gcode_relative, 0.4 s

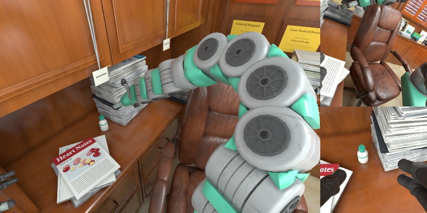R 676 -220 1043, 76 17 -62, 26 -96 7, 70, tips 0 -46 145, 12 41 147, -12 41 147. L 407 179 1078, 15 -97 -18, -89 -21 40, 126, tips 0 75 145, 12 -74 147, -12 -74 147. Camera 25 -44 1506, 69 -41 -60, -51 -86 0

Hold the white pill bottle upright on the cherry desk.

T1 G91 G1 X39.5 Y36.1 Z-68.1 A0.2 B5.5 C-9.6 S67.3
T1 M100 (thumb) 0.0 -4.4 1.4
T1 M100 (index) 0.0 9.1 0.6
T1 M100 (middle) 0.0 9.1 0.6
T2 G91 G1 X0.0 Y-0.1 Z0.0
